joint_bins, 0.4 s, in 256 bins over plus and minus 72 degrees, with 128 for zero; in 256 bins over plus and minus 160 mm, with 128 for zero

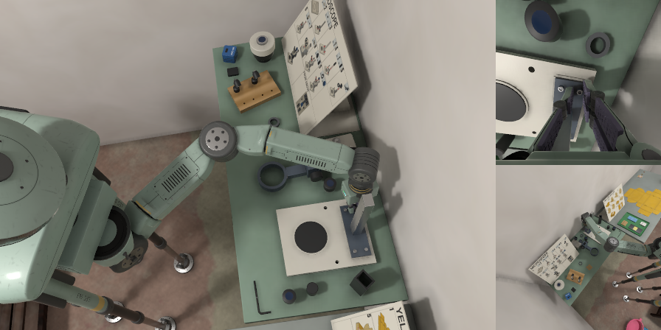R joints -60 103 101 66 69 82 -125, 806 273 49, 5 -8 -100, 86 51 0, 16. Torso joints 600. Base. Camera 708 -187 1295, -18 39 -90, 97 21 -10

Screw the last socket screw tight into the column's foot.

128 128 128 128 128 128 128 15 128 128 128 128
